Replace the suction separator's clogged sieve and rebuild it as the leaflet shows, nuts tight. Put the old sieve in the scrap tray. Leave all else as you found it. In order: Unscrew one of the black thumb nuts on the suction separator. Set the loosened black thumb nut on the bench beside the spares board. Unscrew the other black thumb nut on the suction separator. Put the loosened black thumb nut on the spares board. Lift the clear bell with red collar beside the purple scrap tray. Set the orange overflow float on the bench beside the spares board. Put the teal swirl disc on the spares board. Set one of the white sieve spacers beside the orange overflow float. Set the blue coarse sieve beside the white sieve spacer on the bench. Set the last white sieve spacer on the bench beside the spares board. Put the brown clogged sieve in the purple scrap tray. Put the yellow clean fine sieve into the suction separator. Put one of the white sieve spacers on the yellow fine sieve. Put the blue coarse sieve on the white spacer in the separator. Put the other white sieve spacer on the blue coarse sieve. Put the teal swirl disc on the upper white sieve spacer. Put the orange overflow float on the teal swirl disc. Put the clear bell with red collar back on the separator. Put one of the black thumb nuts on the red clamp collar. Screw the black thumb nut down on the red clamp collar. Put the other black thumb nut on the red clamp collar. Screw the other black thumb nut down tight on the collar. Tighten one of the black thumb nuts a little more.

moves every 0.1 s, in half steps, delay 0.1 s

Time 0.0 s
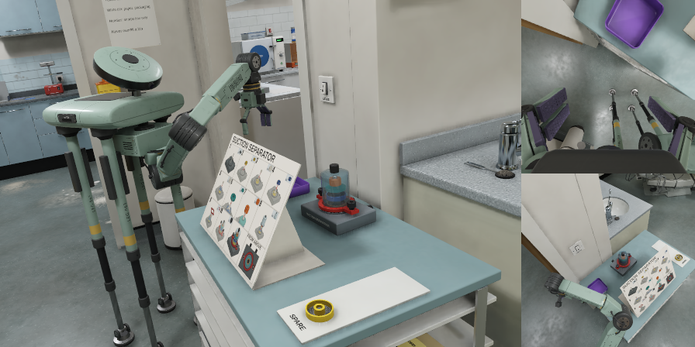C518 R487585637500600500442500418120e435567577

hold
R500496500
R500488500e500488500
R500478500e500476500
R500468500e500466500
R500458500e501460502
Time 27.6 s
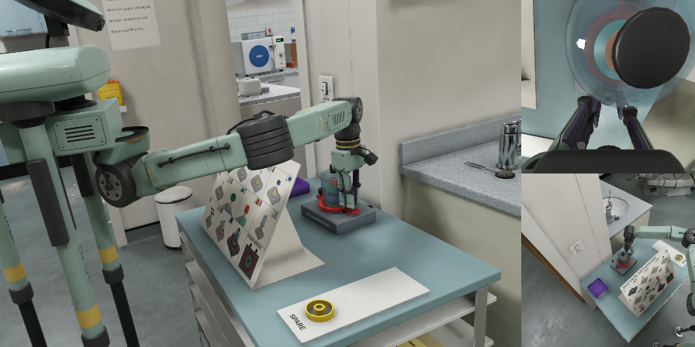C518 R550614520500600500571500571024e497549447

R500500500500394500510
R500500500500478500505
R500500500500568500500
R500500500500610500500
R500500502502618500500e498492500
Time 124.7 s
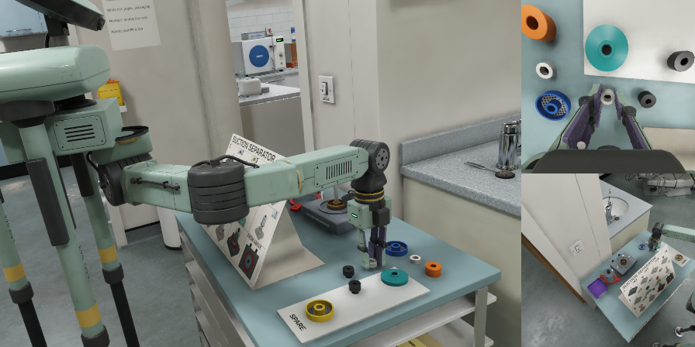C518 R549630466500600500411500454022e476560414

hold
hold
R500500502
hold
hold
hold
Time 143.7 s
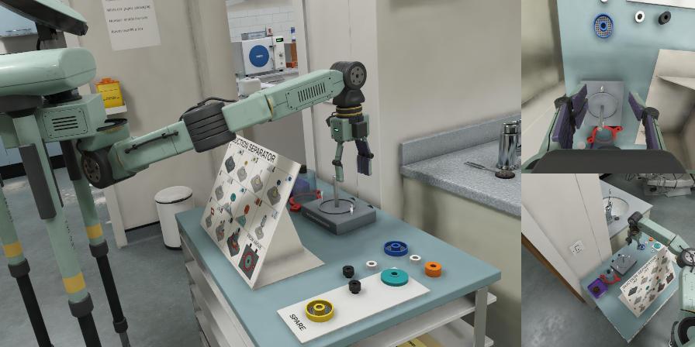C518 R551591509500600500412500453068e468544474

B518459501
B517460500
B517461500
B516463500
B515465501
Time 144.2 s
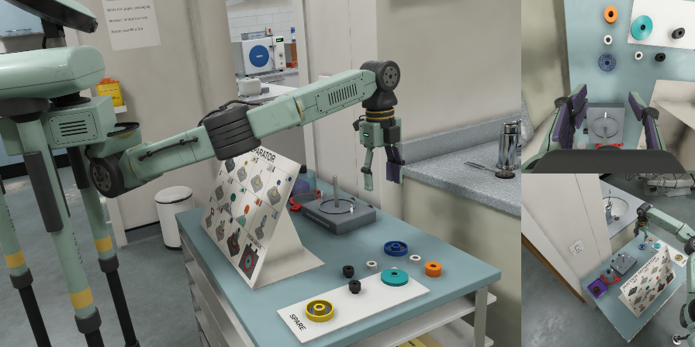C518 R564591489500600500412500453068e482544454

B514467500
B513470500
B512472500
B511474501
B511476500
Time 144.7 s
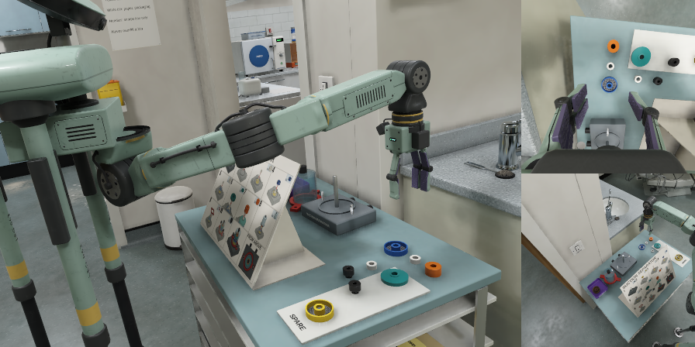C518 R575591473500600500412500453068e494544436

B509479500
B507483500
B506486500
B505489500
B504492500
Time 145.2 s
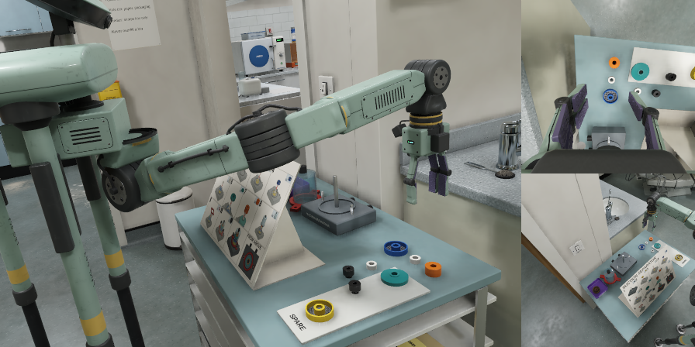C518 R580591465500600500412500453068e499544429

B503494500
hold
hold
hold
hold
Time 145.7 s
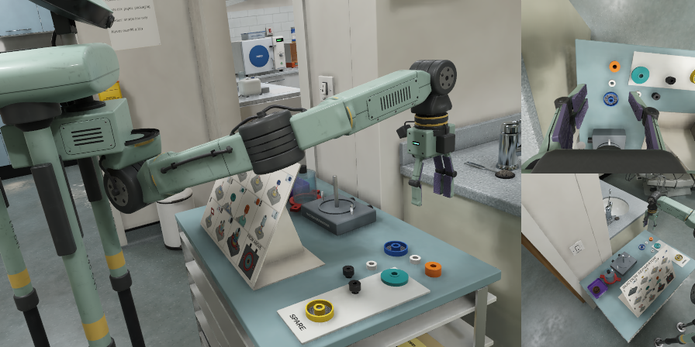C518 R582591463500600500412500453068e500544426

hold
R480504490
R457508479
R436518465
R419528455
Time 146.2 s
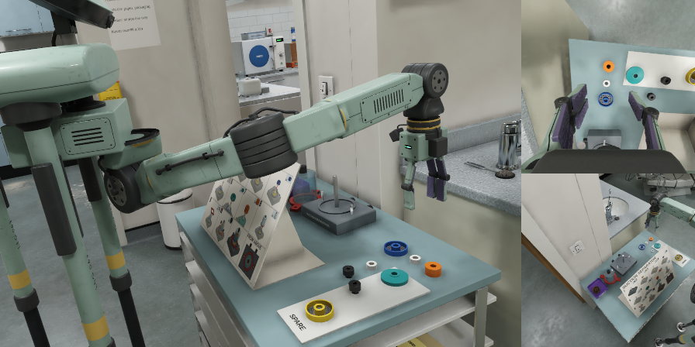C518 R576592460500600500412500453068e497544421

R412534452
R410536453
R408540451
R410540451
R412540452
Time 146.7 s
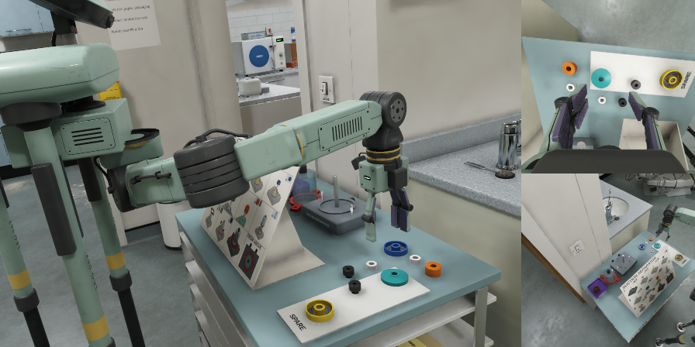C518 R551602447501600500412501453068e477546400

R411540453
R410540451
R410538451
R411536453
R419532457
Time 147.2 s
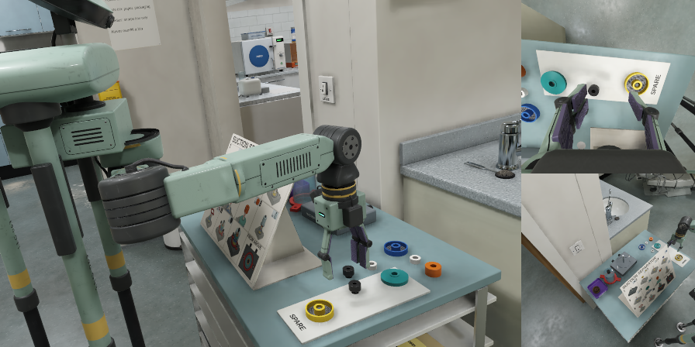C518 R525614433501600500412501453068e448551384

R436526465
R458516477
R478510489
hold
hold
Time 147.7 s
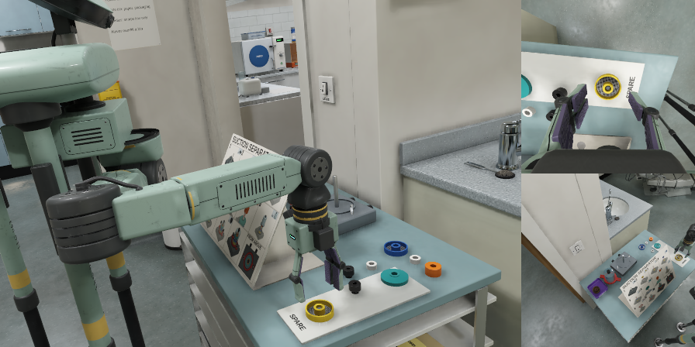C518 R514618428500600500412500453068e436553382

hold
hold
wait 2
R500522500
R500544500
R500550500
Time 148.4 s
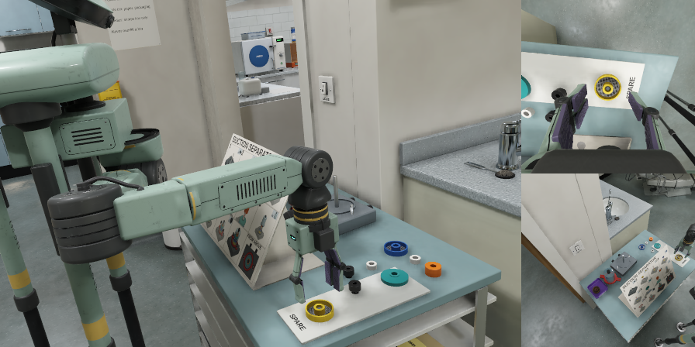C518 R514620428500600500412500453068e437554381

R500542500
R500524500
hold
R500500500
R500500500500500500477
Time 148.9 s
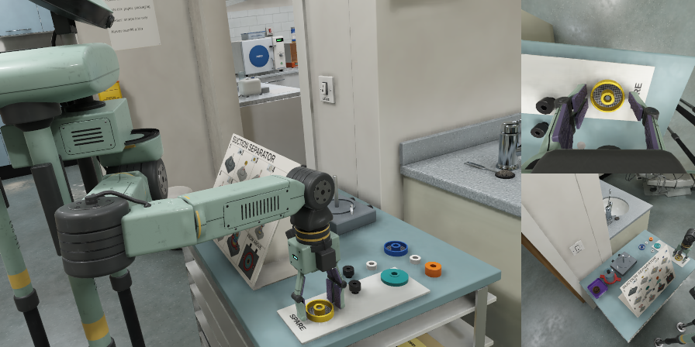C518 R514628428500600500412500453068e437558381

hold
hold
hold
hold
hold
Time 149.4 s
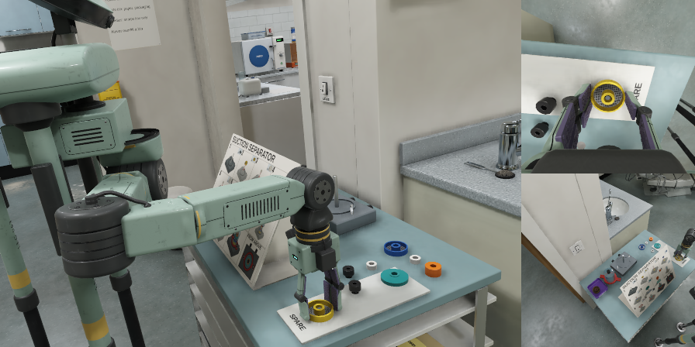C518 R514628428500600500412500453055e437558381

hold
hold
hold
hold
R500480500
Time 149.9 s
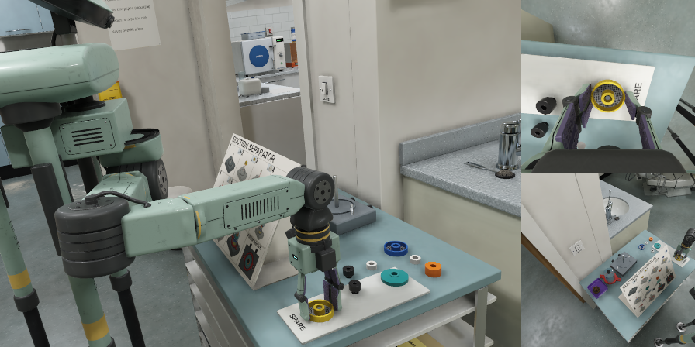C518 R514628428500600500412500453054e437558381

R504458501
R521442508
R541438519
R556446538
R563450560
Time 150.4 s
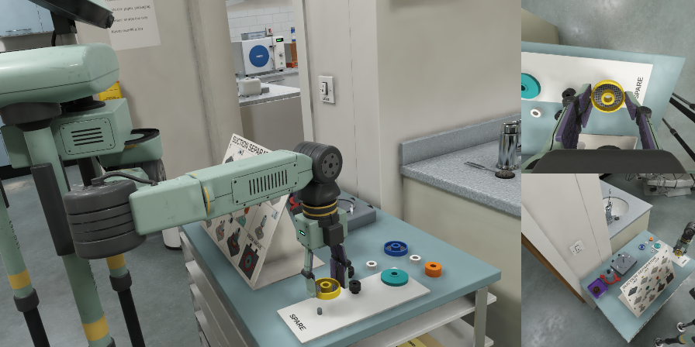C518 R520616430500600500412500453054e442552382

R561460574
R557464583
R550472588
R546474593
R541476592
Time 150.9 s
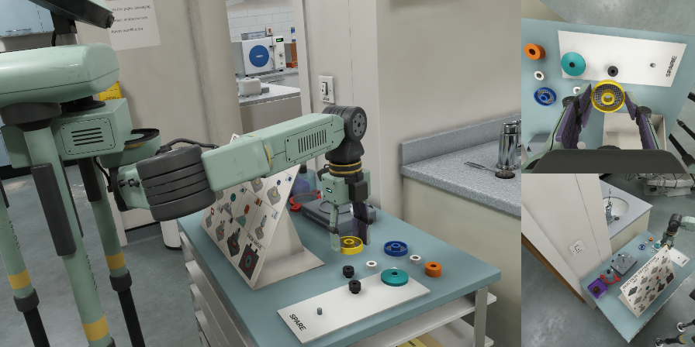C518 R536606452499600500412499453054e465546392

R536478595
R531480598
R529482600
R526482601
R522482600
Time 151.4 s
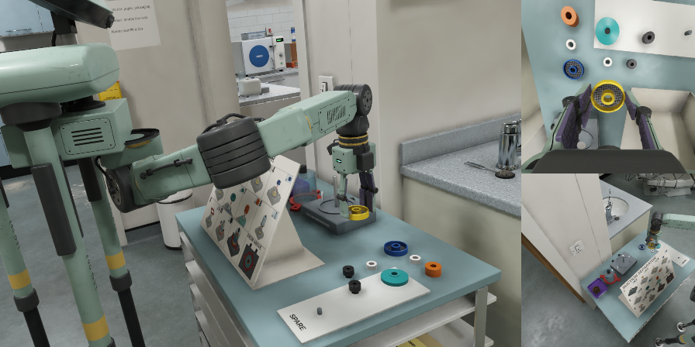C518 R545600479499600499412499453054e485542408

R518482604
R514484601
R510486604
R503486605
R498488602
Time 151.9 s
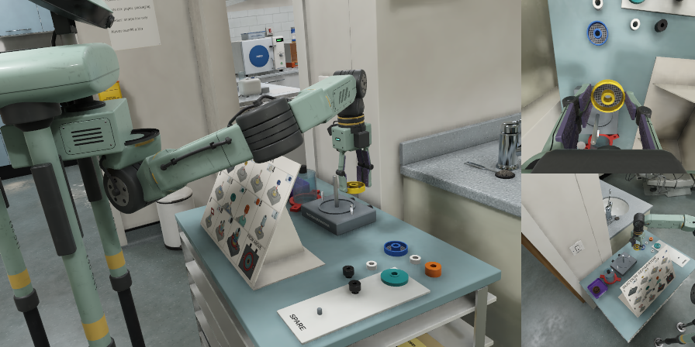C518 R549595510499600499412499453054e502539433

R491488602
R480492598
R472494586502502498500
R471498561
R475502534
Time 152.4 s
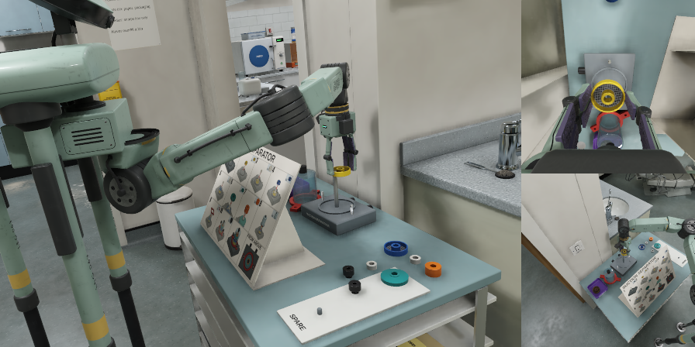C518 R544593534500600500411500454054e508537451

R485504511
hold
R500500500
R500500500
hold
hold
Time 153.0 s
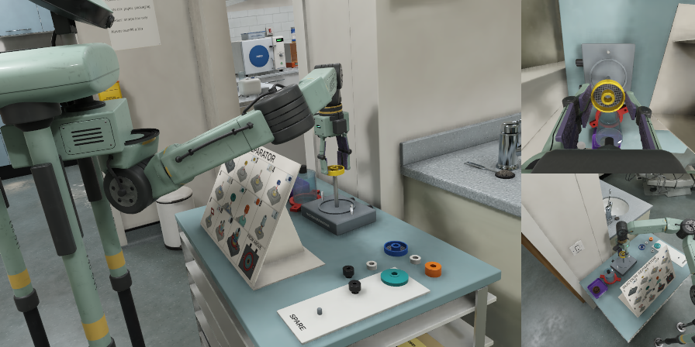C518 R542594536500600500411500454054e508537452

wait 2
R500508500
R500518498
R500526498
R500536500
R500554500
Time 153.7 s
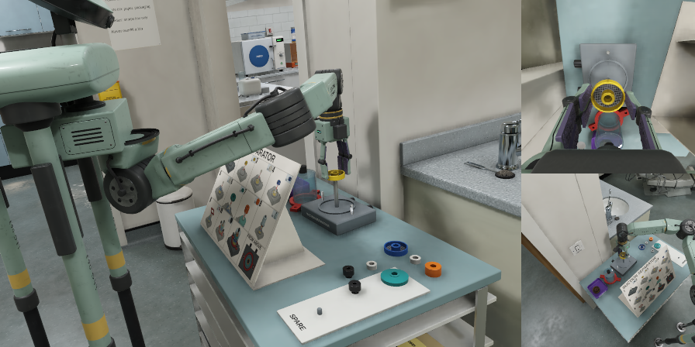C518 R542598535500600500411500454054e508539451

R500572500
R500580500
R500576500
R500556500
R500534500
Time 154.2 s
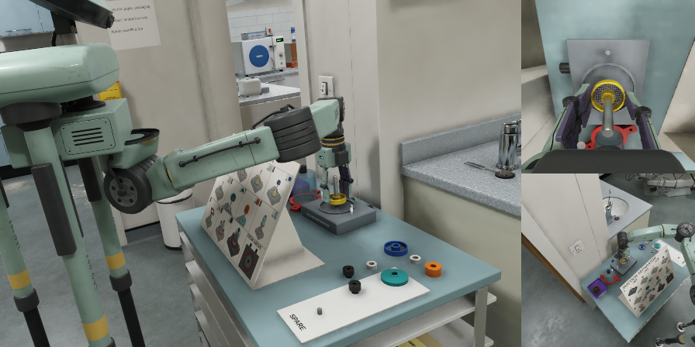C518 R542617535500600500411500454054e511547451

R500514500
R500504500
hold
hold
R500500500500500502513
hold
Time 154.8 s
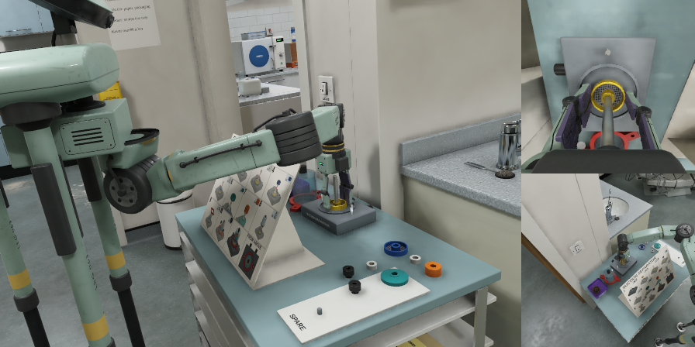C518 R542620535500600500411500454054e511550451

R500500500500500500500
hold
hold
hold
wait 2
R500480500
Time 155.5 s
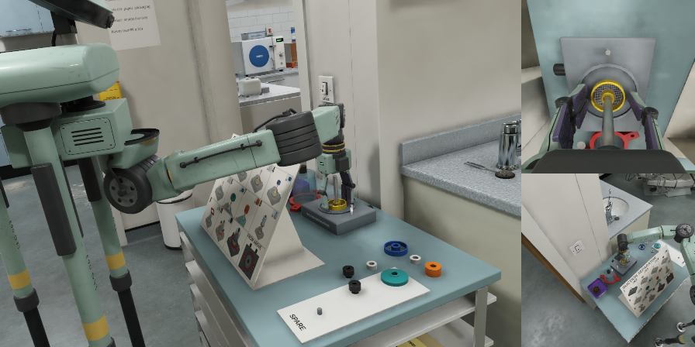C518 R542620535500600500411500454067e511550451

R500456500
R500430500
R500414500500500500468
R500412500
R501420496
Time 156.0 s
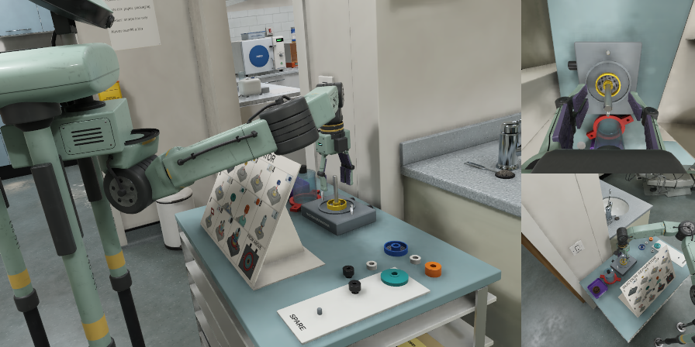C518 R542604535500600500411500454065e509543451

R502438480
R504460460
R507488434
R512508413
R511526404e474506425
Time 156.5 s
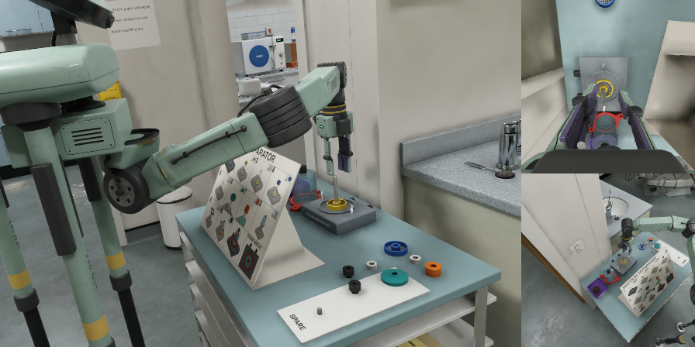C518 R543593521500600500411500454035e504537440

R511536404
R511544404
R511548406
R510548410
R510550412
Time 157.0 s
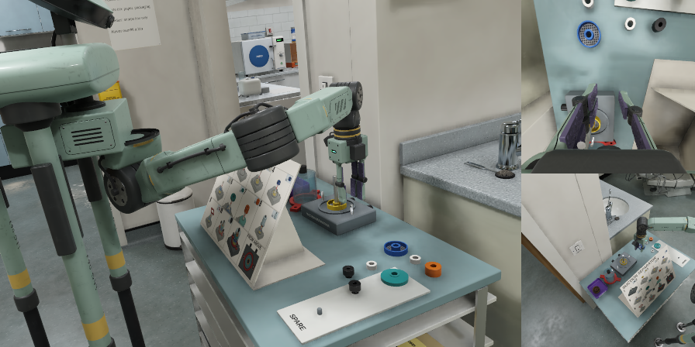C518 R546605496500600501411500454035e496543420

R510550412498500500500
R510550412
R512546413
R508542418
R507530436
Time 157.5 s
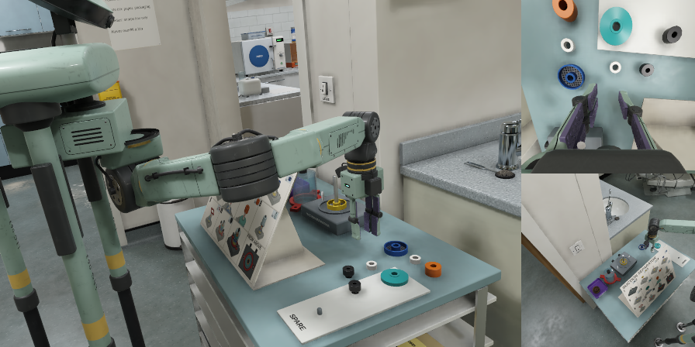C518 R549617474500600500411500454035e489549409

R504520458
R502508478
R501502494
hold
hold
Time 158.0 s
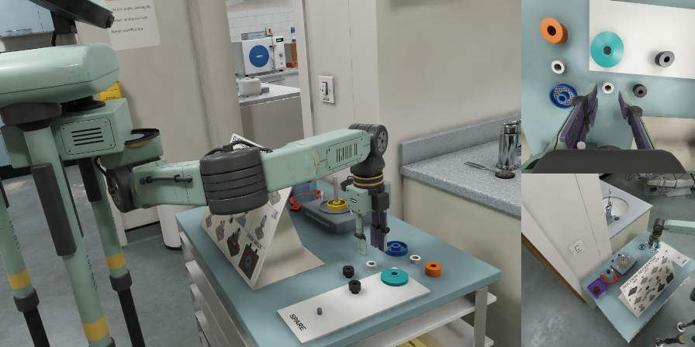C518 R550620466500600500411500454035e485551404

hold
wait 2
R500522500
R500544498
R500550498
R500540500
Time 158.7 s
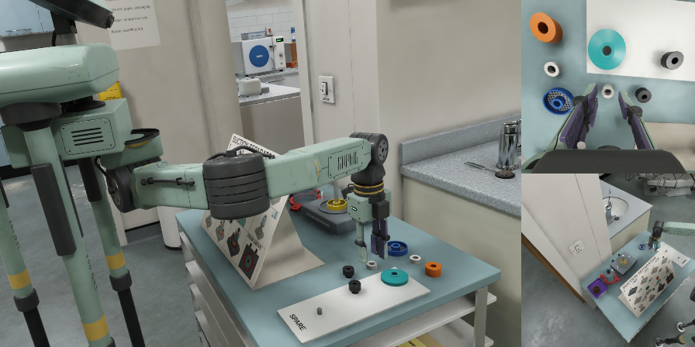C518 R550628466500600500411500454035e485555404

R500524500
hold
hold
R500498500500500500478
hold
R500500500
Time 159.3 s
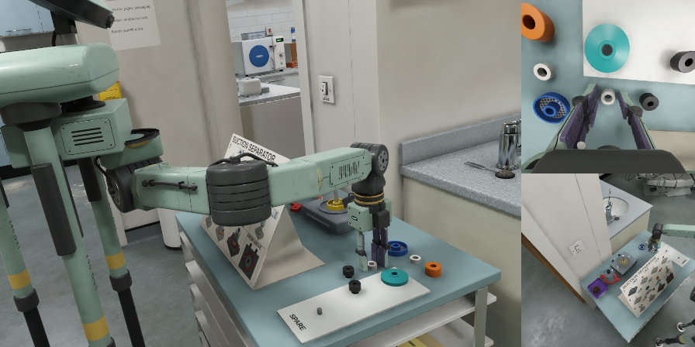C518 R550631466500600500411500454035e486556404

hold
hold
hold
hold
hold
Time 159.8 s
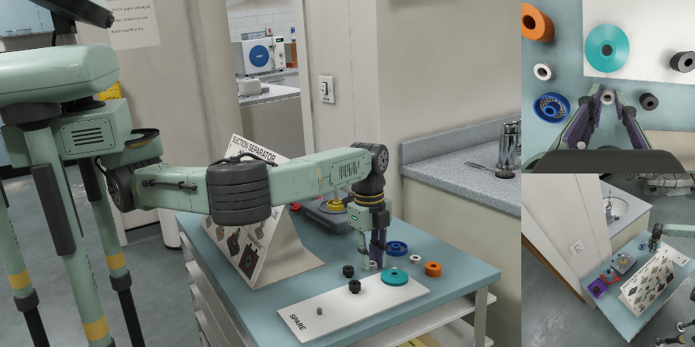C518 R550631466500600500411500454022e486556404

hold
hold
R498486508
R496470518
R496456540
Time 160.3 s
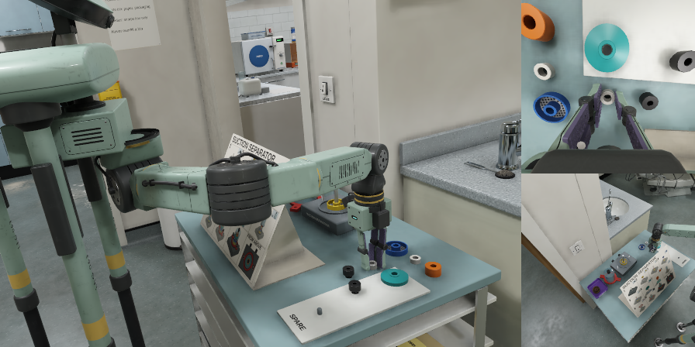C518 R550630467500600500411500454021e486556404

R494452562
R490448578
R491446586
R491448584
R491450586
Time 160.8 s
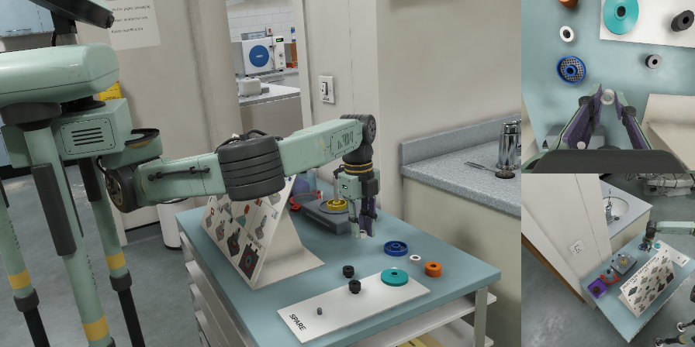C518 R547615486500600499411500454021e494547416

R490450588
R489452585
R490450588
R491454586
R490458590
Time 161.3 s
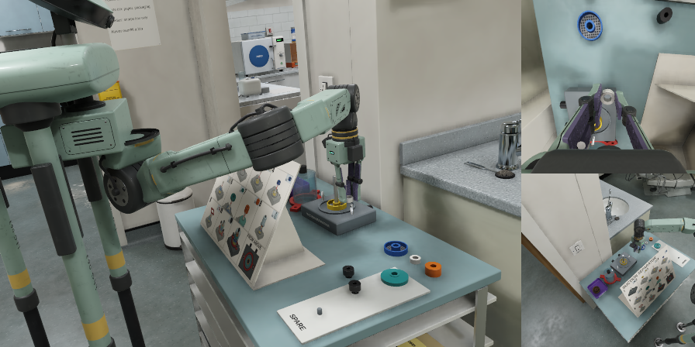C518 R545601510500600499411500454021e502541433

R488462589
R490468588
R492480580
R494496558
R495506536
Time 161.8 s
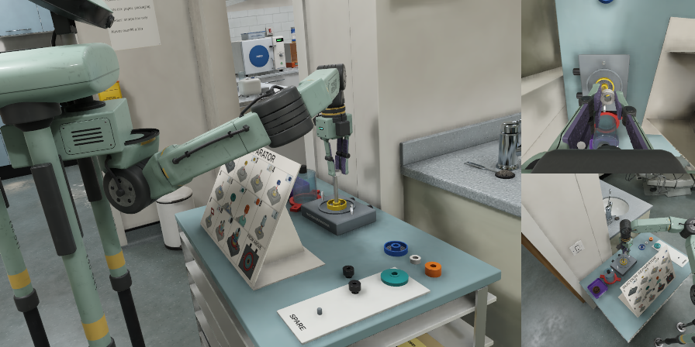C518 R542593531499600499411499454021e507538448

R499506514
R499504504
hold
hold
hold
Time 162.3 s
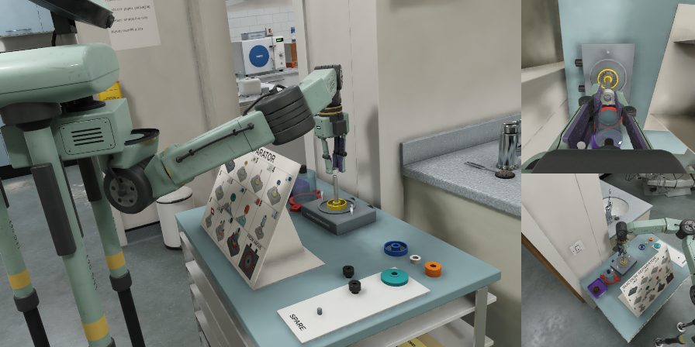C518 R542594536500600500411500454021e508538452

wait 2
R500506498
R500514498
R500522498
R500530500
R500546500
R500562500
